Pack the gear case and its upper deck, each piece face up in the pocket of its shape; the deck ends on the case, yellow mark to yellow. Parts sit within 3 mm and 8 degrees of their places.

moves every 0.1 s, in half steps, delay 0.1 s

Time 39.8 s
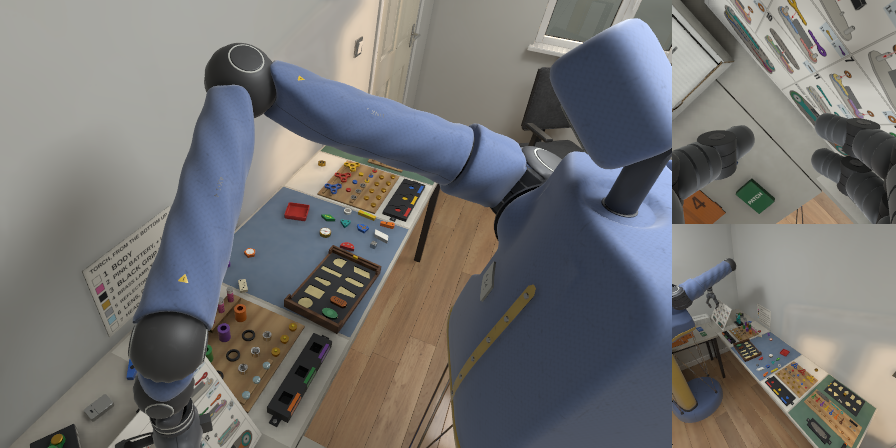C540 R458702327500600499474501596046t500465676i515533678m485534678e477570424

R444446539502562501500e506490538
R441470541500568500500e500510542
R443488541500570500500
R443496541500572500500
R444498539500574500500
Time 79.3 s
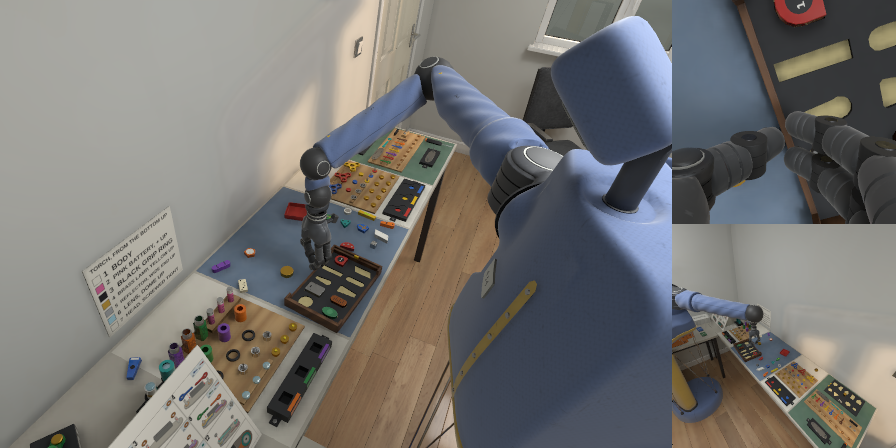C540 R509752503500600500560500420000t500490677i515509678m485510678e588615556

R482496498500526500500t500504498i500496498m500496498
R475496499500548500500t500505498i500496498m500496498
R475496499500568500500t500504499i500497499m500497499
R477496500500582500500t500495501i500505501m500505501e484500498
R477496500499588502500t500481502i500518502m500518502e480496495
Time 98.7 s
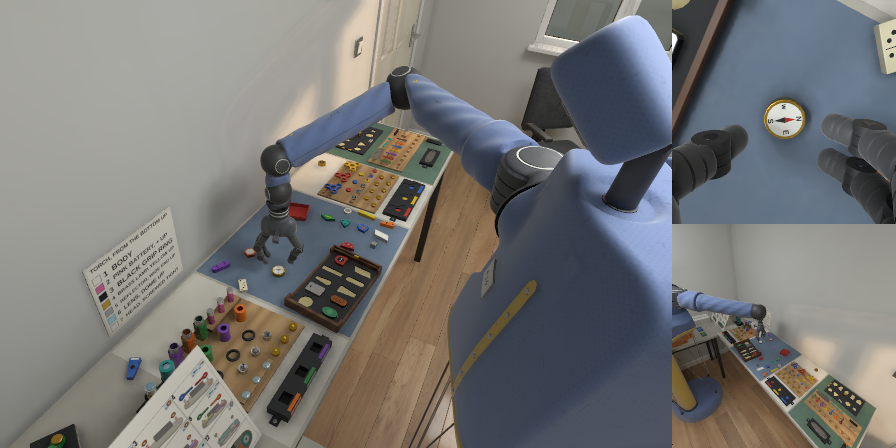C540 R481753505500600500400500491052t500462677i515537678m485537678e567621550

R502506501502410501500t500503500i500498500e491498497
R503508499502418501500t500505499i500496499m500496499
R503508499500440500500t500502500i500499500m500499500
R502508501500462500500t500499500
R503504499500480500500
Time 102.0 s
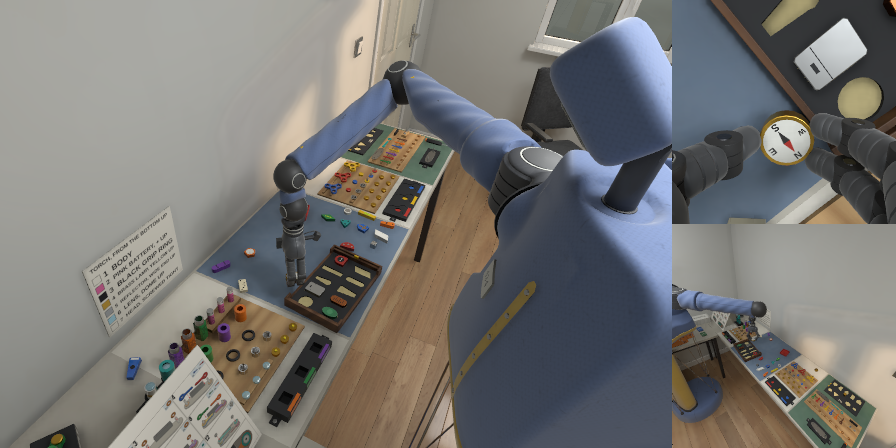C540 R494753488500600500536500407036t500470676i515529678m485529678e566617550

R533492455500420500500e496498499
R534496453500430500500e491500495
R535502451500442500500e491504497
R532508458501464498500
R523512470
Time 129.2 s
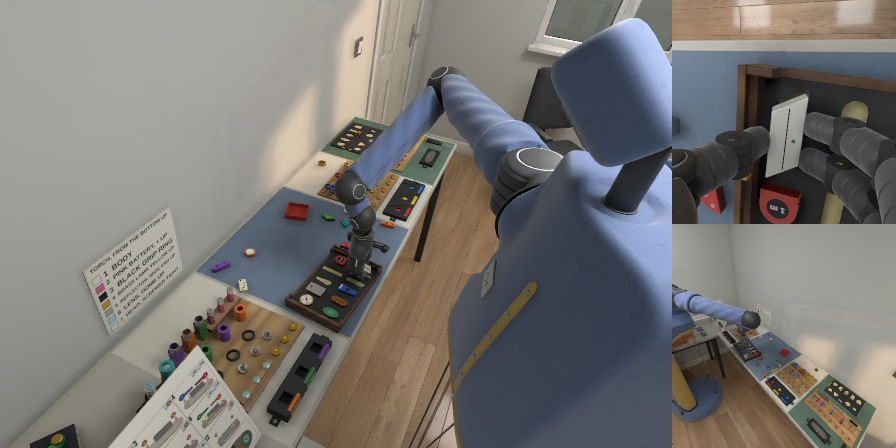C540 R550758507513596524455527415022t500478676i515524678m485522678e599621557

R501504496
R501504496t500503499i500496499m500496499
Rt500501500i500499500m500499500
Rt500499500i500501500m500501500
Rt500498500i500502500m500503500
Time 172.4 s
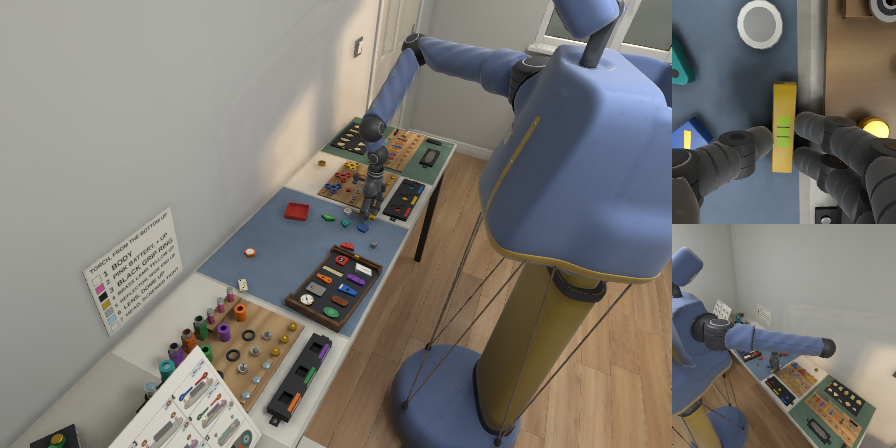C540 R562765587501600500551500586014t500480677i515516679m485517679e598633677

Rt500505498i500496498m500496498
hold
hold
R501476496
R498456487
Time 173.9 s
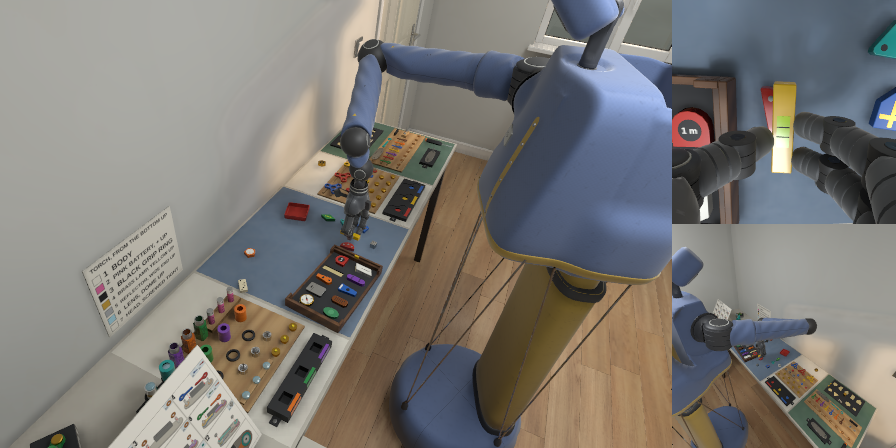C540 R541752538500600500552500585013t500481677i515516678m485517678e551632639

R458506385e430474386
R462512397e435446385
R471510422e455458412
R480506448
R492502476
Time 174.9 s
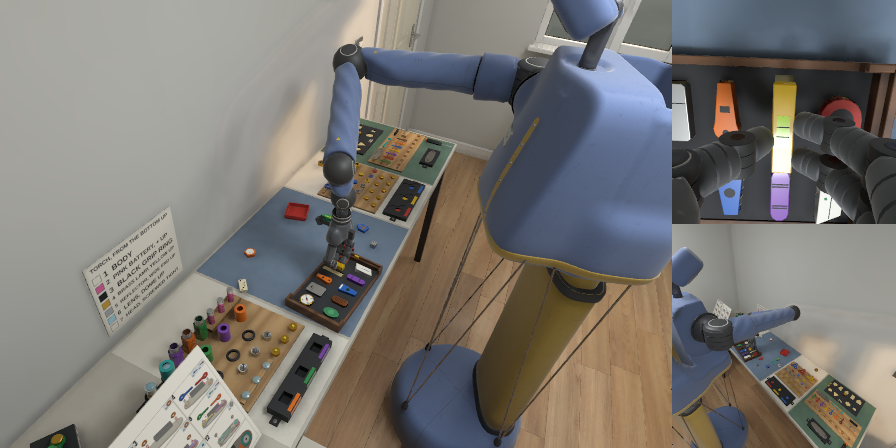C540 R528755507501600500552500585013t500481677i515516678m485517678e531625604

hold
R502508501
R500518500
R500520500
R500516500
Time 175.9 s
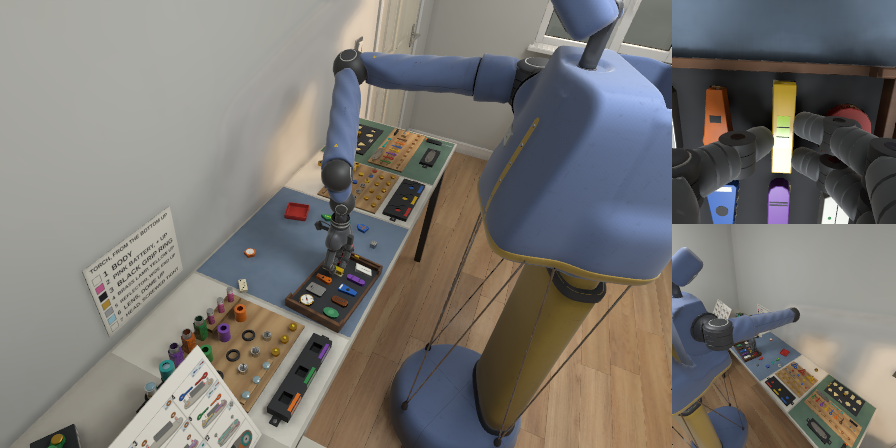C540 R528761508501600500552500585013t500481677i515516678m485517678e532630605

Rt500499500i500501500m500501500
Rt500497500i500502500m500502500
Rt500496500i500503500m500503500
Rt500497500
hold
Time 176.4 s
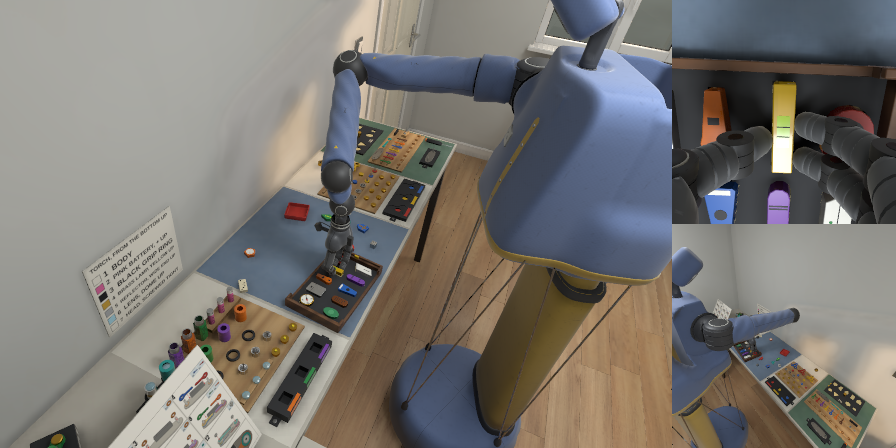C540 R528762507501600500552500585017t500479676i515518678m485519678e532630605

Ri500502500
Ri500502500m500502500
Rt500499500
hold
Ri500499500m500501500
Ri500499500m500499500
R503496499t500494500i500506500m500505500
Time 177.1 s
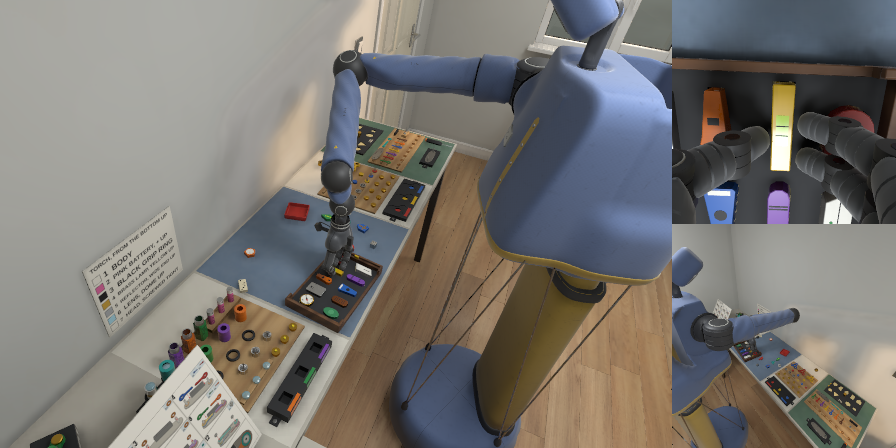C540 R528762507501600500552500585021t500477676i515520678m485521678e532630605

R503478499t500487500i500513500m500510500
R500460506t500490500i500511500
R498456542500504500500t500495500
R495462581500508500500t500501500e534466584
R492474605500520500500e547470606
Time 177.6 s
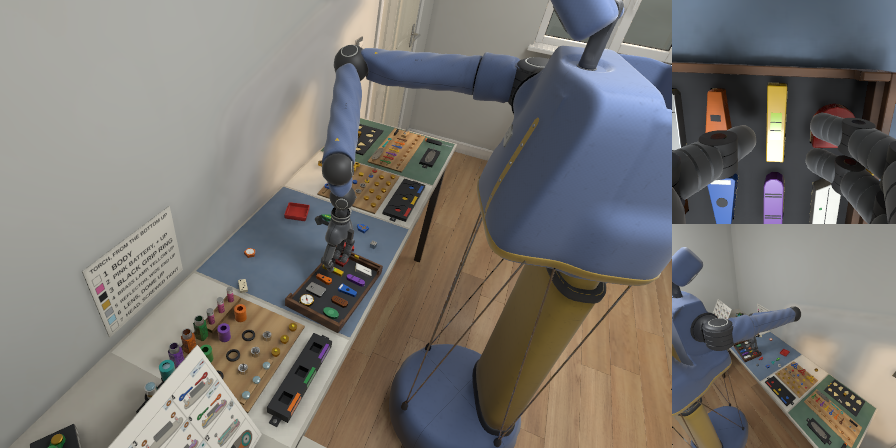C540 R528756511500600500553500585041t500466676i515530678m485530678e533626609

R489484613500532500500t500501500
R490492611500542500500
R490494607501546498500
R491496603501550498500
R492496601502552501500e564498582
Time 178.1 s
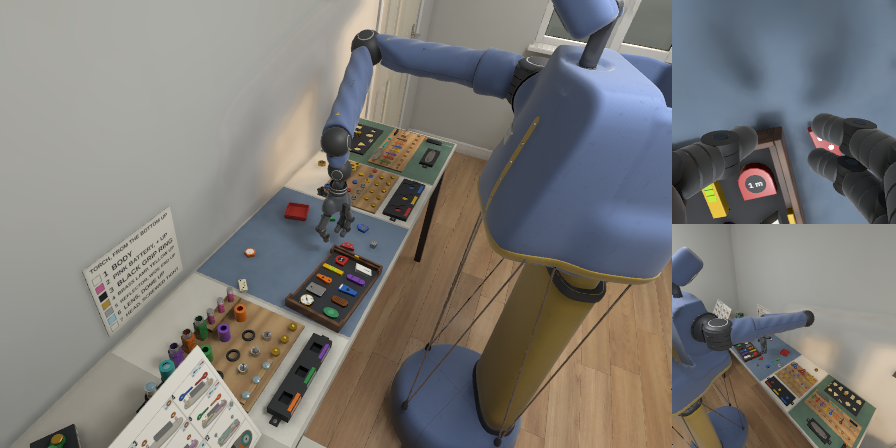C540 R525752541501600499576500565041t500468676i515531678m485531678e548622636

R492496599502554501500e562492575
R490494598500556500500
R491496597500558500500
R492496595502558501500
R492496595502558501500e562498554
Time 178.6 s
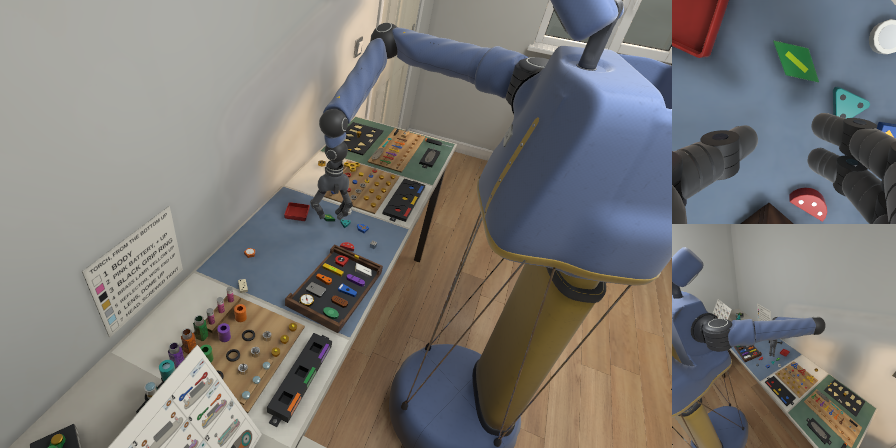C540 R523751569500600499598500518041t500468676i515531678m485531678e566621657

R492494595500560500500e564496553
R492494593500560500500
R492496593502560501500
R492496595502560501500
R492498595500560500500e557498537
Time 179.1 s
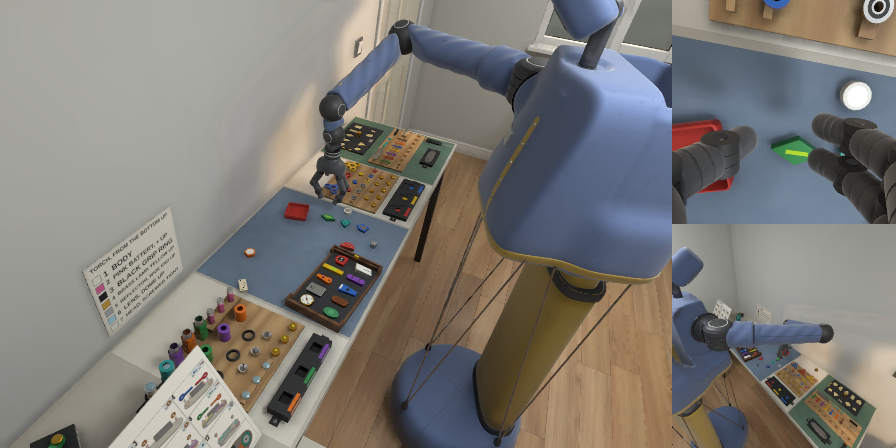C540 R520751595500600499593500463041t500468676i515531678m485531678e583620670

R492498595500558500500
R490496594502558501500
R493498597502556501500
R490500598500556500500
R492502601500554500500e539500520
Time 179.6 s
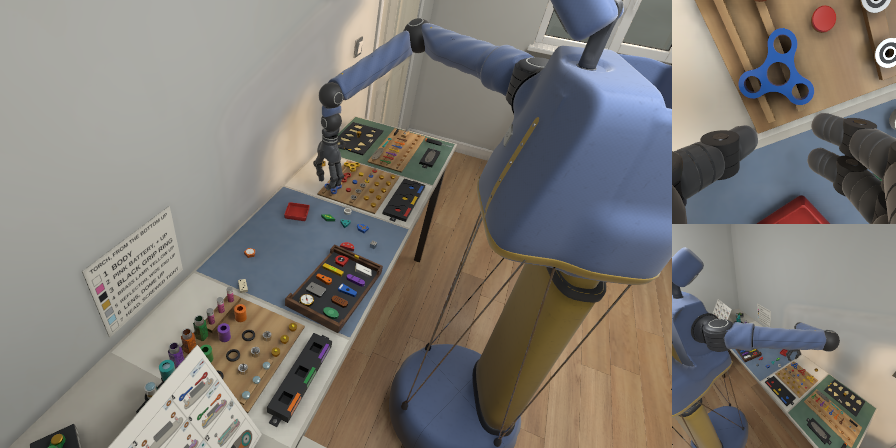C540 R518751621500600499560500420041t500468676i515531678m485531678e598621679

R492502601502552501500
R491502603502548501500
R491502607502544501500
R492506612502540501500e523504508
R489506613502532501500e513504505
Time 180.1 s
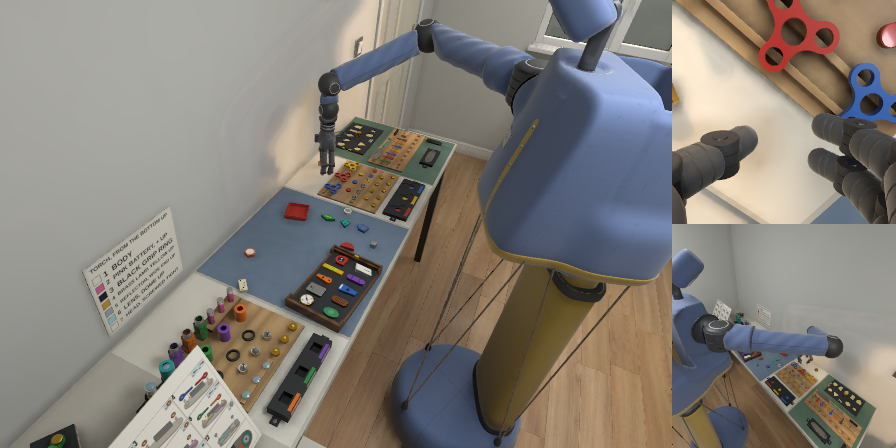C540 R516753650500600499517499401041t500468676i515531678m485531678e608622683

R490506611502520501500e508504503
R492508601e502508501
R491500578
R495500551
R498498523
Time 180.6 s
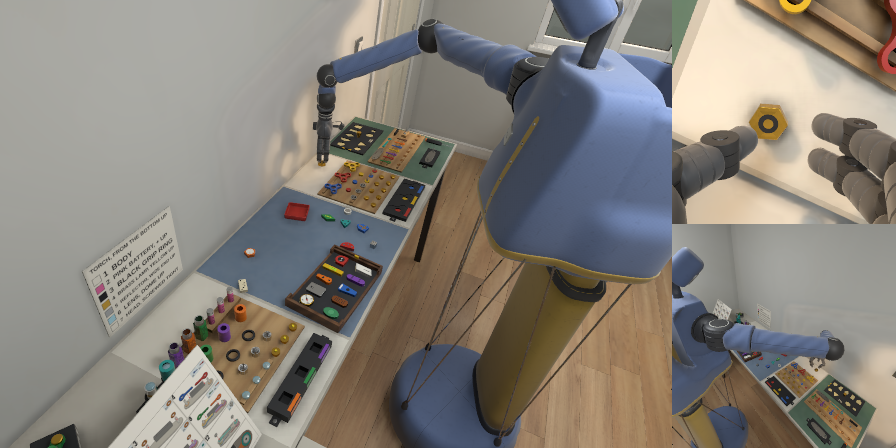C540 R513755678500600499500499400041t500468676i515531678m485531678e611622684

R501496504
hold
hold
hold
R503510497500504500500
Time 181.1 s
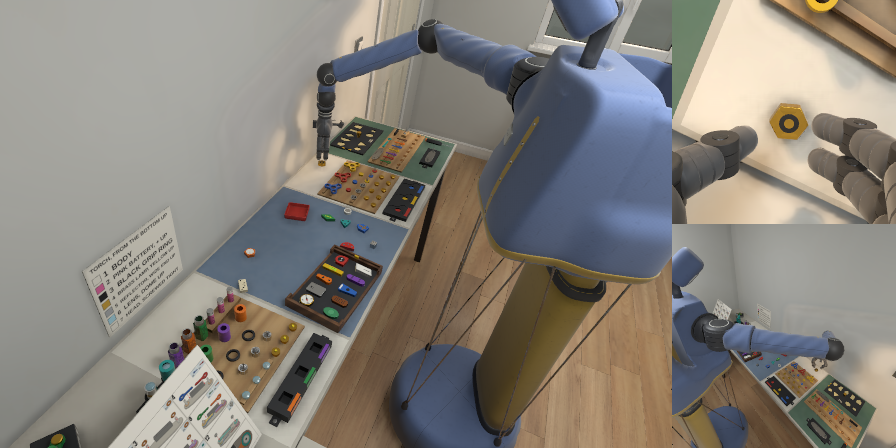C540 R513755681500600500501500400041t500468676i515531678m485531678e611622685

R503524497500506500500
R503528497500506500500
R503524497
R503520497501504503500
R503516497t500504500i500496500m500496500
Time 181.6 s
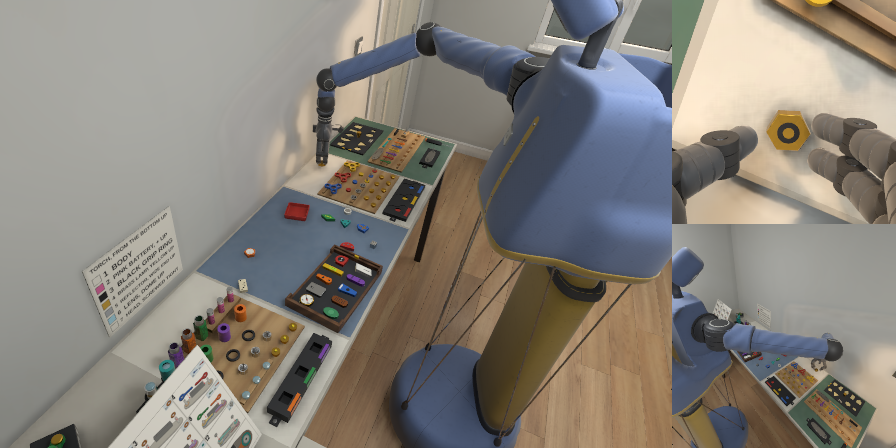C540 R513761681500600500497500400041t500468676i515531678m485531678e610625684

R505512498i500495500m500495500
R503506499500500500500t500505500
R501502498t500504500i500495500m500495500
Rt500504500i500495500m500495500
Rt500499500m500499500
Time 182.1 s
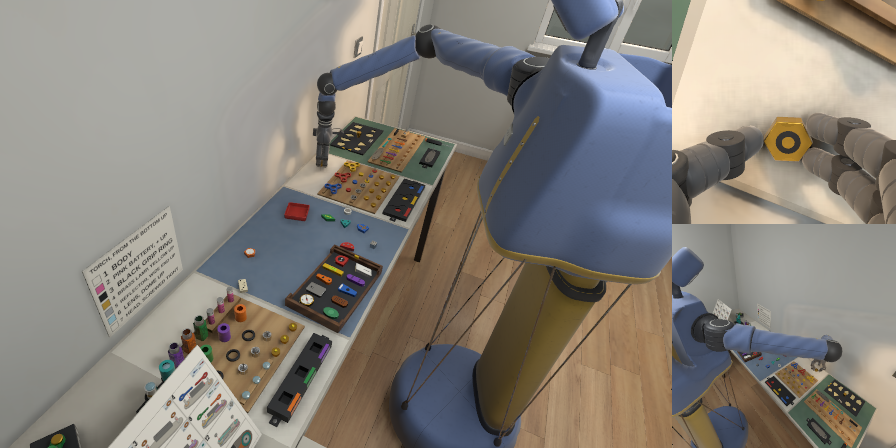C540 R513765681500600500496500400031t500472676i515526678m485526678e610626683

Rt500502500i500499500m500499500
Rt500505499i500498499m500497499
Rt500506498
R503496499t500506498i500497499m500495499
R507484505i500496499
R515470516
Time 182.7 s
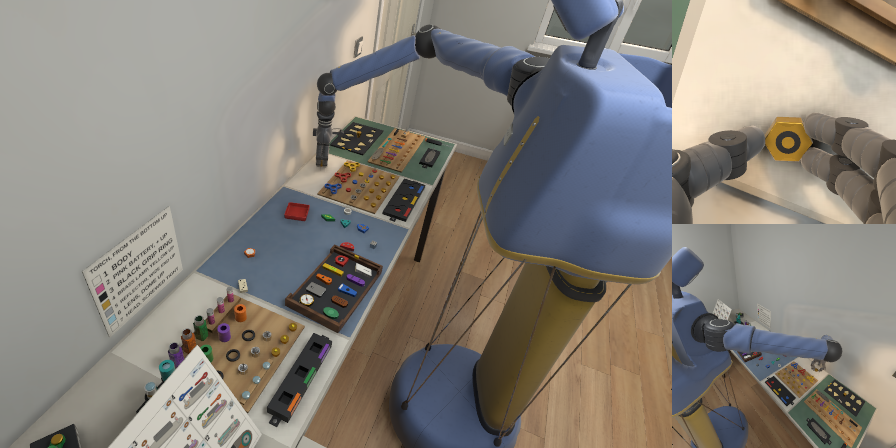C540 R514765681500600500496500400029t500474676i515525678m485525678e610626684

R536464542
R557466567500498500500e548482519
R574468586500496500500
R575468593500496500500
R579474594501496498500
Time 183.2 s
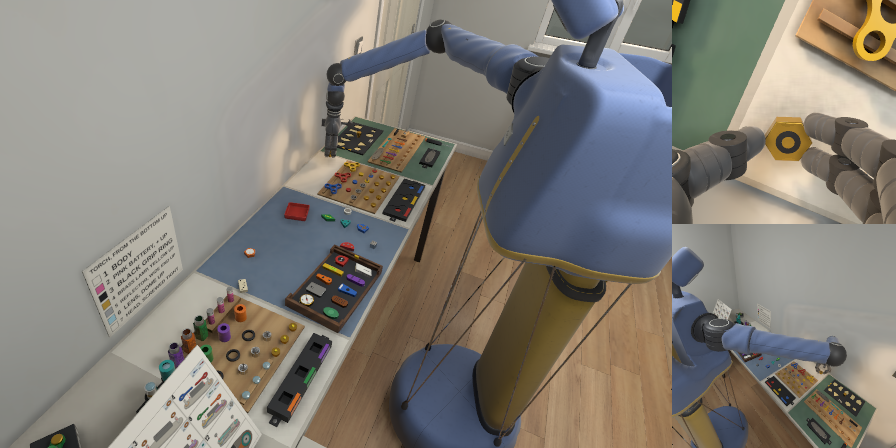C540 R527757697499600500497500400029t500474676i515525678m485525678e627621689

R576478595500494500500
R576482595500494500500
R576484595500494500500
R577484593501494498500e538496505
R578486596503494499500e535494504
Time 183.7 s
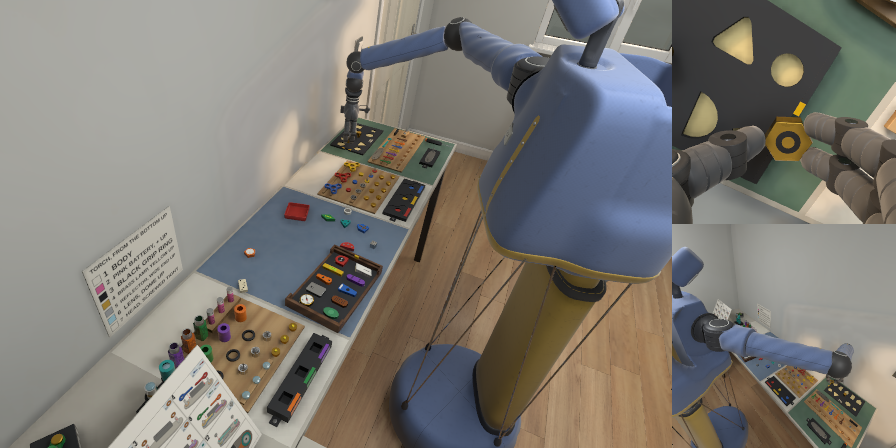C540 R545753720499600499502499400029t500474676i515525678m485525678e641620692

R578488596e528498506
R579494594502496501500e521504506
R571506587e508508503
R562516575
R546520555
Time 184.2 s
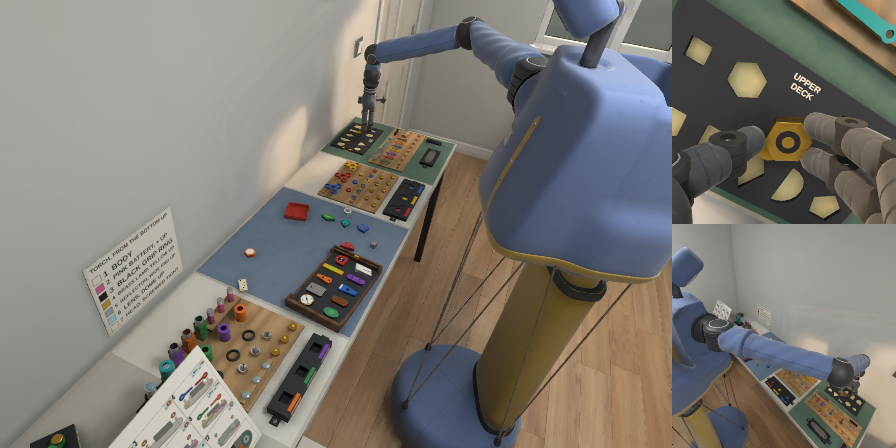C540 R566752746499600499506499400029t500474676i515525678m485525678e651619694

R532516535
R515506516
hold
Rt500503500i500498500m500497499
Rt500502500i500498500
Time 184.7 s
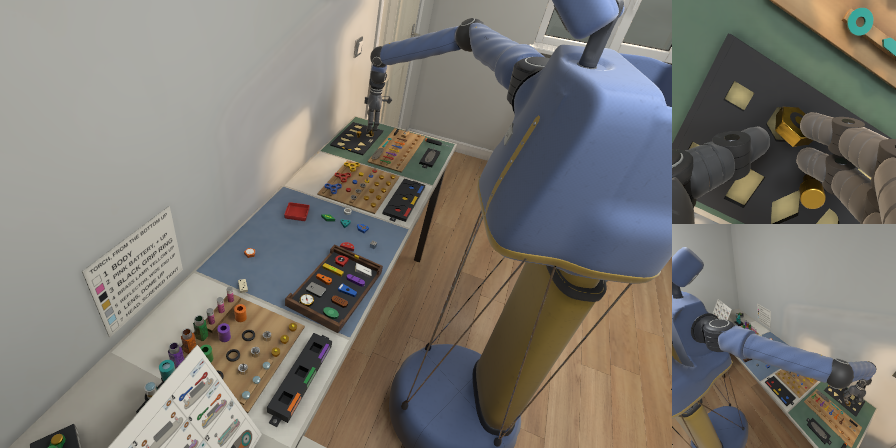C540 R573757755499600500506500400021t500478675i515522677m485521678e651620694

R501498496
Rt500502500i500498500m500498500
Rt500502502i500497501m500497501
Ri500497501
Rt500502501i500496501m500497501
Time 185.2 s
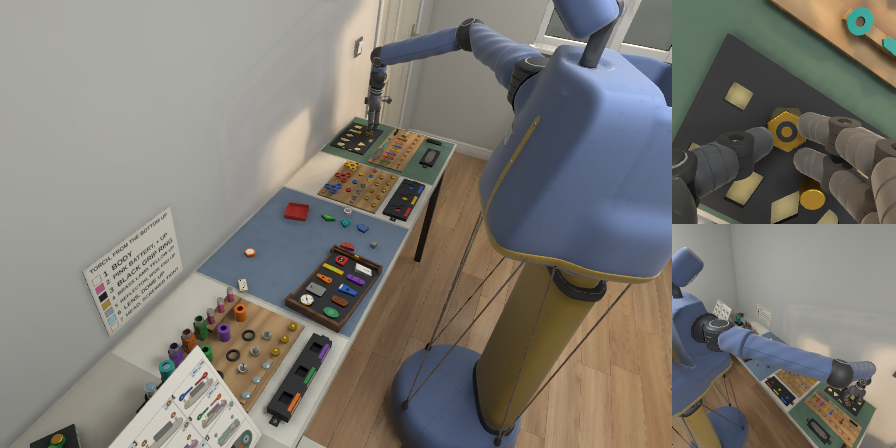C540 R573757755499600500506500400016t500480675i515519677m485519677e651620694

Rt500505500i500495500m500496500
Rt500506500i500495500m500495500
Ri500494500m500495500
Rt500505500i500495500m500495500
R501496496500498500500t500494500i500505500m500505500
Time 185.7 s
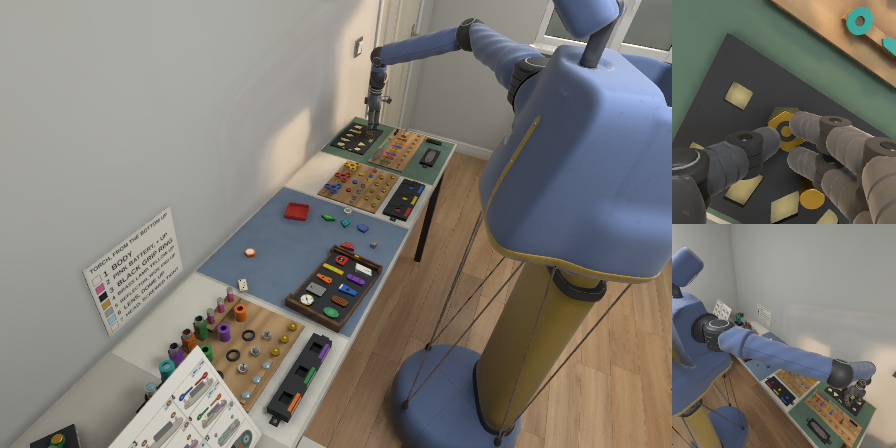C540 R573757755499600500506500400003t500487677i515512678m485513678e651620694

R501496496500494500500t500485500i500515500m500514500
R499498496500488500500t500481500i500519500m500518500
R499498496501484498500
R499498496501486498500
R499498496500492500500
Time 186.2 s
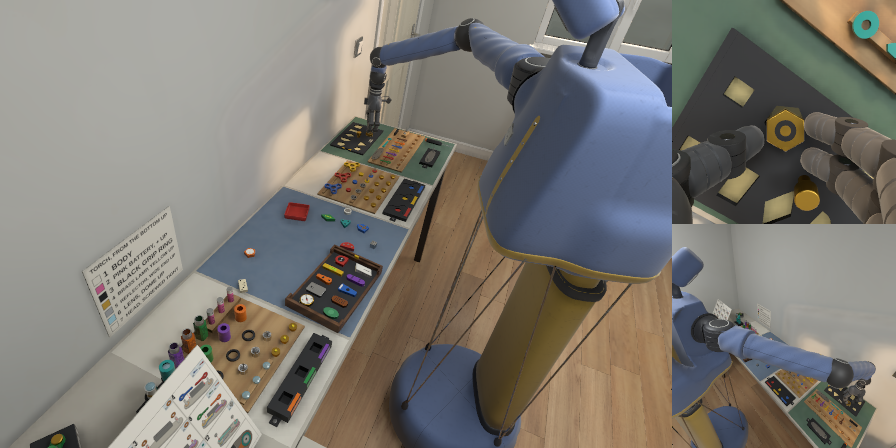C540 R573757755500600500516500401036t500470677i515528678m485528678e650620693

hold
hold
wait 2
R503494499
R503492499
hold
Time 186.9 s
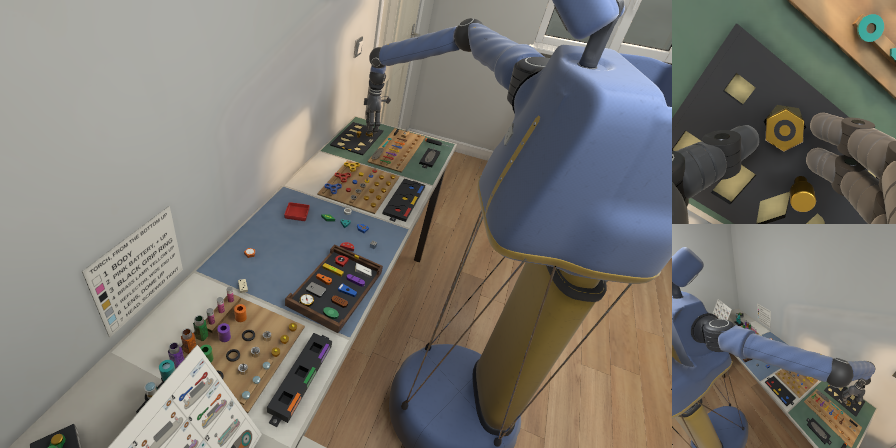C540 R573757755500600500518500402039t500469677i515530678m485530678e650620693

hold
R503498497
R503506497
R501516496
R501518496
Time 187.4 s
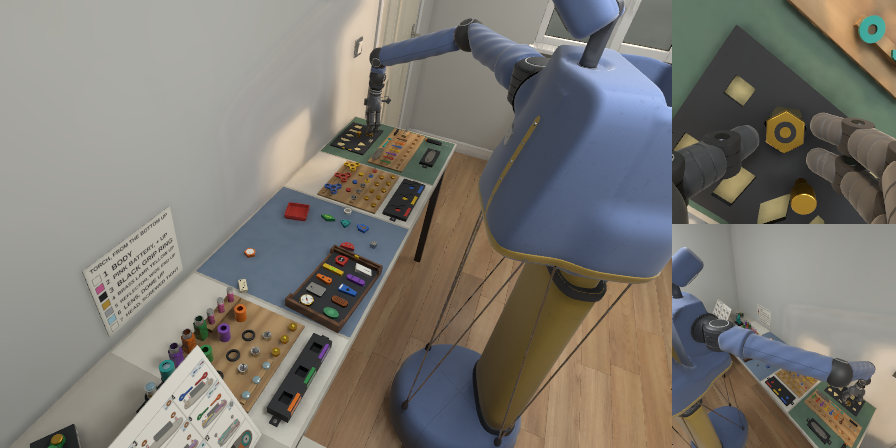C540 R573759755500600500518500402039t500469677i515530678m485530678e649621693

R501516496502498501500
R503510497
R503506497
hold
hold
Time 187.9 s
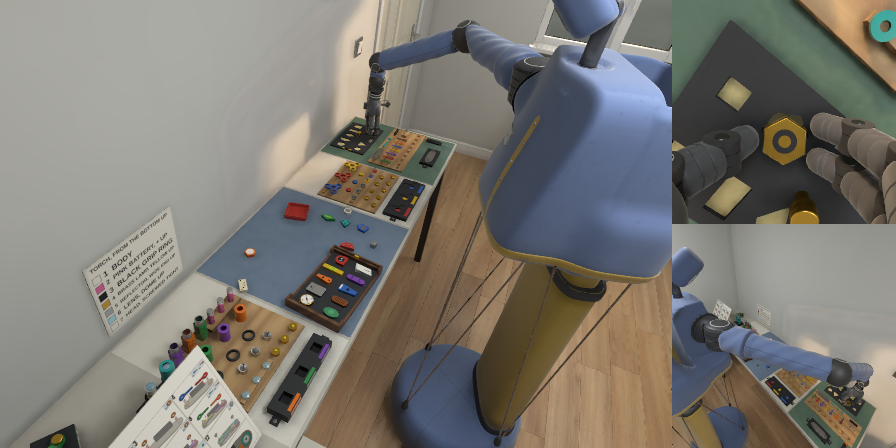C540 R573763755500600500519500402039t500469677i515530678m485530678e648622693

Rt500505500i500496500m500496500
Ri500495500m500495500
Rt500505500i500495500m500495500
Rt500506500i500495500m500495500
Rt500501500i500495500m500499500
Rt500502499i500499499m500498499
Rt500505498i500497499m500496499
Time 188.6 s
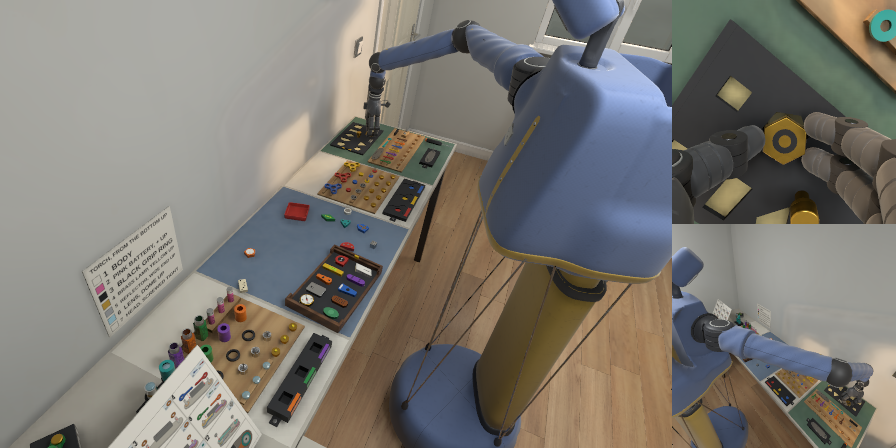C540 R573763755500600500519500402030t500473677i515525678m485526678e648622693

hold
Rm500496499
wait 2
R501494496
R501492496500498500500
R503492499500486500500
R503494499500474500500
